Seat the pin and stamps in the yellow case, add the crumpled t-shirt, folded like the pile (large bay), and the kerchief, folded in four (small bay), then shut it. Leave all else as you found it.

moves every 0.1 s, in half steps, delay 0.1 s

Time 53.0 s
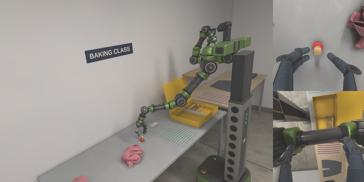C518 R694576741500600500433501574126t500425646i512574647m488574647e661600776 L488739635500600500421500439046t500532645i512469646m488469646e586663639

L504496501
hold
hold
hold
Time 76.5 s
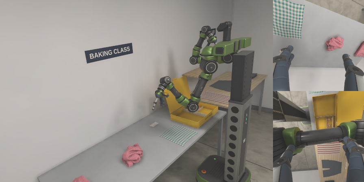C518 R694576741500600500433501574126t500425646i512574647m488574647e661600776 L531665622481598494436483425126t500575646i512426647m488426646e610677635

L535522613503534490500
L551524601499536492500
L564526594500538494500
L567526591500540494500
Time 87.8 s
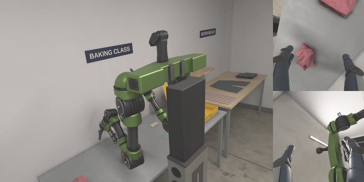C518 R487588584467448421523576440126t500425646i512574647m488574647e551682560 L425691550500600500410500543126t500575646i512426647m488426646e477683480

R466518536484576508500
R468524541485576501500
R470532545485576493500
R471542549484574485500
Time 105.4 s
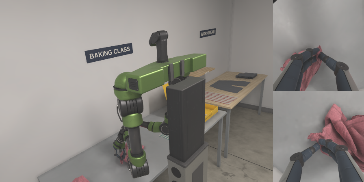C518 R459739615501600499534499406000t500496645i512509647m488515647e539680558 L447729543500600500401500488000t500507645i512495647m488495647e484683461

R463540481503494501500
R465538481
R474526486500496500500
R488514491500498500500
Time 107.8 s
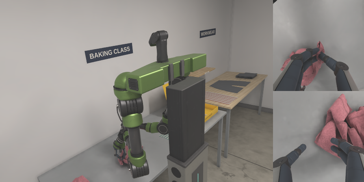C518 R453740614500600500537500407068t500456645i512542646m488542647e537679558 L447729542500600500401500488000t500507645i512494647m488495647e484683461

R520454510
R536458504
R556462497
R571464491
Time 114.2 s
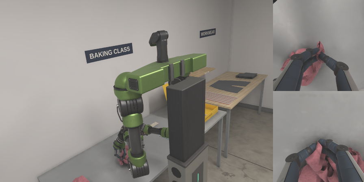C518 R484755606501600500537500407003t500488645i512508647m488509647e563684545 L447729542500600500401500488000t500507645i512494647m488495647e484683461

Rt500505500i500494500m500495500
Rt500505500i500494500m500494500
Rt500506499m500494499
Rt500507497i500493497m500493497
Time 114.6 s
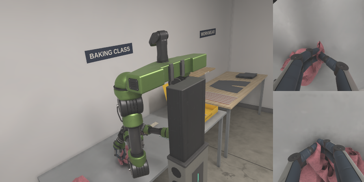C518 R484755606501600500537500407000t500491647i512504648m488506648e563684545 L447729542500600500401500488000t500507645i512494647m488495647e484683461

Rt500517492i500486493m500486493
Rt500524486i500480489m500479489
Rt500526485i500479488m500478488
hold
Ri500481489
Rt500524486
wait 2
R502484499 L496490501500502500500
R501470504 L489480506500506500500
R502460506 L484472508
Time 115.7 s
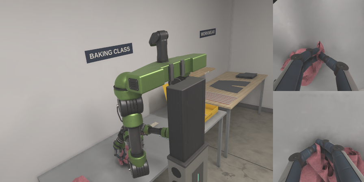C518 R484754606501600500537500407000t500493646i512501647m488505648e563684545 L446728542500600500401500488000t500507645i512494647m488495647e484683461

R502458506 L484470508500508500500
R504458505 L484470508500508500500
R504456505 L484470508500508500500
R505446507500502500500 L482470509500506500500
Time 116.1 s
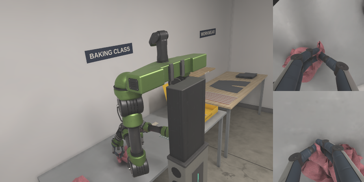C518 R485746608501600500537500407000t500493646i512501647m488505648e563684545 L443723544500600500400500493000t500507645i512494647m488495647e484684464

R505432509500504500500 L482470509500506500500
R506422511500506500500 L484470508500508500500
R506420511500506500500 L484470508501508502500
R506420511500506500500 L482470509501508502500
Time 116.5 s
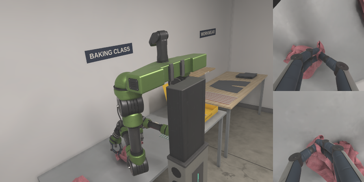C518 R485735609500600500535500406000t500493646i512501647m488505648e563684545 L440718546500600500400500497000t500507645i512494647m488495647e483684467

R506420511500506500500 L482470509500506500500
R507418512 L484470508500506500500
R507418512500506500500 L484470508500506500500
R506418511 L484470508500508500500
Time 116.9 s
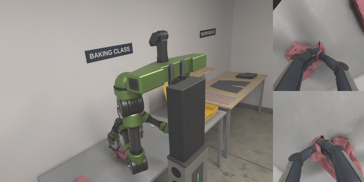C518 R486721612500600500532500405000t500493646i512501647m488505648e560684547 L437713548500600500400500501000t500507645i512494647m488495647e482684471

R506424511499506498500 L484472508500508500500
R505448507 L489480504
R503472503
hold
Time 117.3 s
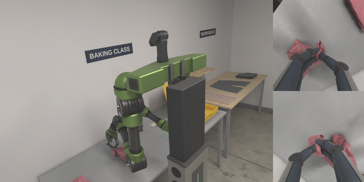C518 R487710614500600500529500404000t500493646i512501647m488505648e557683549 L434709549500600500400500505000t500507645i512494647m488495647e481684473

hold
hold
hold
hold
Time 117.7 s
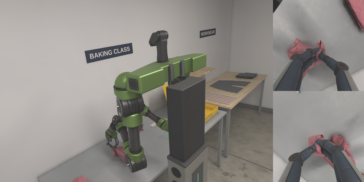C518 R487709614501600500529499404000t500493646i512501647m488505648e557683550 L434709549500600500400500505000t500507645i512494647m488495647e481684473

R497474510504502505500 L486474507505504502500
R492448520505502509500 L471448515508506505500
R491426527506502511500 L460428519511508507500
R489424527506502511500 L458424519511510507500
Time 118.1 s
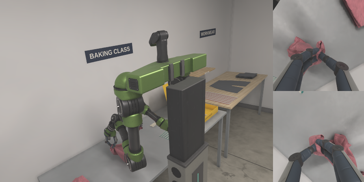C518 R486704616498600502528502404000t500493646i512501647m488505648e556683550 L431704551498600503400498507000t500507645i512494647m488495647e480684475

R489422527506504511500 L456422520511510507500
R489422527507504512500 L456422520511510507500
R489422527507504512500 L456422520511510507500
R489424527506502511500 L456422520510510509500
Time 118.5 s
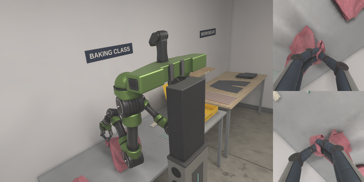C518 R484690621491599505526507404000t500493646i512501647m488505648e551682555 L423690555495599509401494513000t500507645i512494647m488495647e476683481

R489424527506502511500 L457422522512508509500
R491422529508502510500 L456424520512508509500
R491422529508504510500 L458424519511510507500
R489422527506504511500 L458424519511510507500
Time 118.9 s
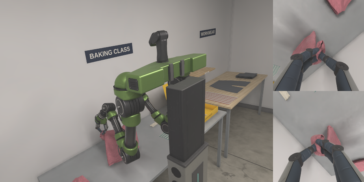C518 R481675627484598510524514404000t500493646i512501647m488505648e543680562 L414675559491598517403487519000t500507645i512494647m488495647e469680491

R489422527507504512500 L458422519512510509500
R489424527507502512500 L456422520512510509500
R491424527506502511500 L456422520512510509500
R491424527506502511500 L456424520511510507500
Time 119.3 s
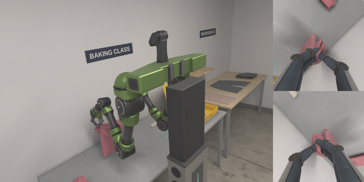C518 R478662632477596514521519404000t500493646i512501647m488505648e536677570 L406662563487596524405482524000t500507645i512494647m488495647e462677499

R491422527508504510500 L458424519511508507500
R491428527508504510500 L460428519509508507500
R493448517505502509500 L472448512506506506500
hold
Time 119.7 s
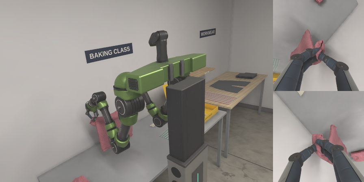C518 R477651637473595518518523404000t500493646i512501647m488505648e531673575 L399651567485594529406477527000t500507645i512494647m488495647e456673505

R500490500
L503496497
hold
hold
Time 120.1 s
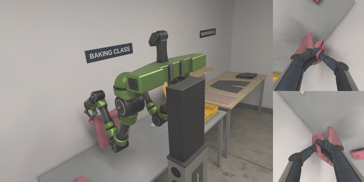C518 R476649638471594518518524405000t500493646i512501647m488505648e530672577 L398649567485594531407476527000t500507645i512494647m488495647e454671507

hold
hold
R504496499 L501496497
R503486497e498486501 L501486497e498486501
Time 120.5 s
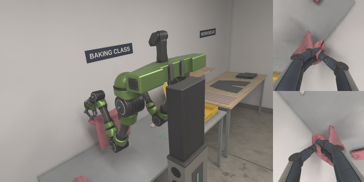C518 R476649638471594518518524404000t500493646i512501647m488505648e530672577 L398649567485594530407476527000t500507645i512494647m488495647e454671507

R503468497e498470501 L501468497e498470501
R501450497e497452503 L501450497e497454503
R501438497e492444507 L503438497e494444506
R501438497e492442507 L503438497e494444506
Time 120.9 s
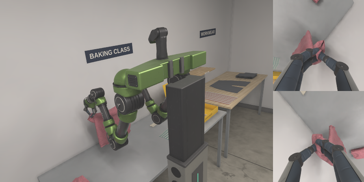C518 R476642638471594518518524405000t500493646i512501647m488505648e529665578 L398642567485594531407476527000t500507645i512494647m488495647e453665507

R502442499e495446504 L502442499e495446504
R502448499e498448501 L502448499e498448501
R502450499e500448500 L502450499e500448500
R501448497e500448500 L501448497e500448500
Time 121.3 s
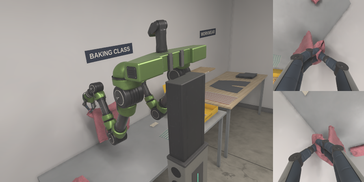C518 R476633638471594518518524405000t500493646i512501647m488505648e529658578 L398633567485594530407476527000t500507645i512494647m488495647e453658508

R503448497e498448501 L501448497e498448501
R503450497e500450500 L501452497e499450498
R503462497e506456494 L501462497e505456492
R501478497e506470494 Le505472492
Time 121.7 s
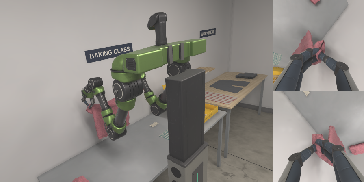C518 R476624638471594518518524405000t500493646i512501647m488505648e529647578 L398624567485594531407476527000t500507645i512494647m488495647e453647507

hold
hold
R502498499
hold
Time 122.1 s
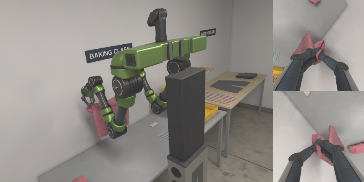C518 R476623638471594518518524404000t500493646i512501647m488505648e530646577 L398623567485594531407476527000t500507645i512494647m488495647e454646506

hold
hold
L503496497
hold
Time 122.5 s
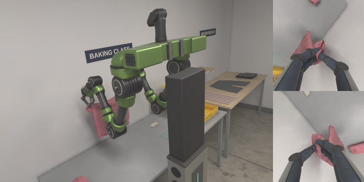C518 R476623638471594518518524405000t500493646i512501647m488505648e530646577 L398623567485594531407476527000t500507645i512494647m488495647e454646506

hold
hold
hold
hold
hold
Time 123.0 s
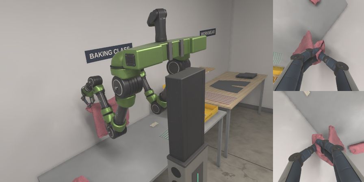C518 R476623638471594518518524405000t500493646i512501647m488505648e530646577 L398623567485594531407476527000t500507645i512494647m488495647e454645507

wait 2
R510498503 L495498491
R517498511 L488498485
R523498515 L482498479
R523498515 L482498479
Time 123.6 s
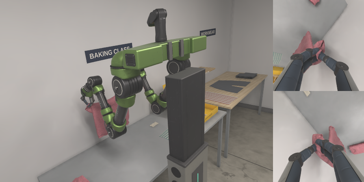C518 R477623638471594518518524405000t500493646i512501647m488505648e531646577 L397623566485594530407476527000t500507645i512494647m488495647e453645506

R516498509
L495498491
R504498501
hold
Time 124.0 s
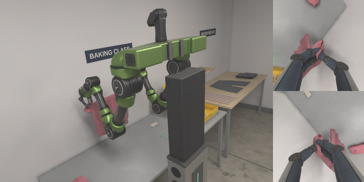C518 R480623641471594518518524405000t500493646i512501647m488505648e532646578 L395623564485594531407476527000t500507645i512494647m488495647e452646505

hold
hold
hold
hold
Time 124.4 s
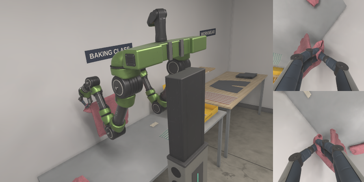C518 R480623641471594518518524405000t500493646i512501647m488505648e532646579 L395623564485594531407476527000t500507645i512494647m488495647e452646505

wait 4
R502498499500498500500 L501498497502502499500
R502498499499490503500 L501498497504512499500
R504498499498478505500 L501498497505522496500t500487494i500511495m500511495
R504498499496470508500 L501500497507530495500t500485493i500512494m500513494
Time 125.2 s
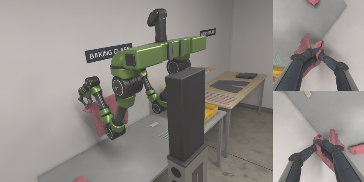C518 R480623641470594517521524405000t500493646i512501647m488505648e533646579 L395623564487594532408476531000t500507645i512494647m488495647e451646504

R504498499496468508500 L501498497507532495500t500483491i500514493m500515493
R502498499495468510500 L501498497509532495500t500481490i500516492m500516492
R502498499495466510500 L501498496509532495500t500479488i500517491m500518491
R502498499495466510500 L499500496509534495500t500477487i500519490m500520490
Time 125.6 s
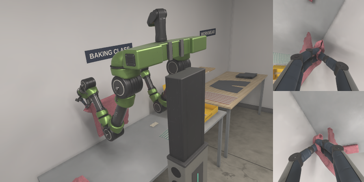C518 R480623641463593508537523410000t500493646i512501647m488505648e536646582 L395623564496593538414477546000t500507645i512494647m488495647e448646501

R504498499496468508500 L499498498507532495500
R504498499498478505500 L501498497506522498500
hold
Lt500480489i500517492m500518491
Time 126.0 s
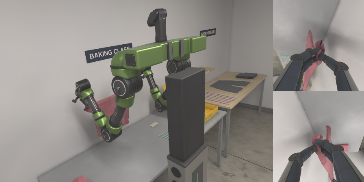C518 R480623641459591499551522417000t500493645i512501647m488505648e539646584 L395623564505591541423477559000t500506645i512495647m488495647e446646499

Lt500485493i500512495m500513494
L501498497t500489495i500509496m500510495
R501498497
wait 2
R491512512500504500500 L491512512500498500500
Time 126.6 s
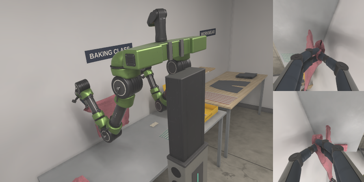C518 R480623641459591499552522417000t500493645i512500647m488505648e539646584 L395623564505591541423477560000t500507645i512494647m488495647e446646499

R477532530502508499500 L477532530498492501500
R463550545501512497500 L463550545498488501500
R457556552501514497500 L458558554496486501500
R456558554501516497500 L458558554497486503500t500487494i500511495m500511495
